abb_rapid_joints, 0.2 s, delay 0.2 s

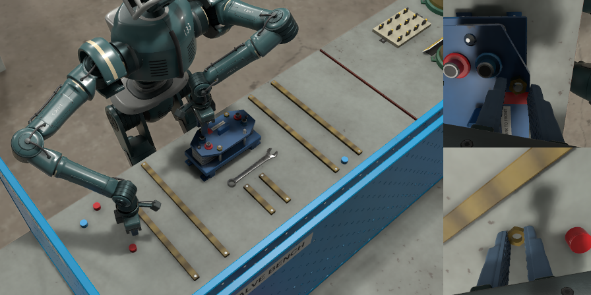R joints 68 75 -96 109 -105 66 -29, 368 -375 831, 0 0 -100, 92 -40 0, 17. L joints 111 7 -114 124 96 -62 7, 264 -5 955, 0 0 -100, -97 25 0, 25. Torso joints 428. Base. Camera 1197 -698 2364, -47 39 -80, 64 77 0
T_ROB_R: MoveAbsJ [68.2,75.4,-96.3,109.1,-105.2,66.2,-29.5], vmax, fine, tool0;
T_ROB_R: g_MoveTo 16.9;
T_ROB_L: MoveAbsJ [110.7,6.7,-113.9,124.4,96.4,-61.5,7.5], vmax, fine, tool0;
T_ROB_L: g_MoveTo 24.8;
Set_torso [427.8];
Set_base [0.0,0.0,0.0];

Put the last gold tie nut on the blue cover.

T_ROB_R: MoveAbsJ [68.3,75.5,-96.3,109.2,-105.2,66.3,-29.5], vmax, fine, tool0;
T_ROB_R: g_MoveTo 0.4;
T_ROB_L: MoveAbsJ [113.5,5.6,-115.8,124.2,98.4,-58.6,58.1], vmax, fine, tool0;
Set_torso [427.0];
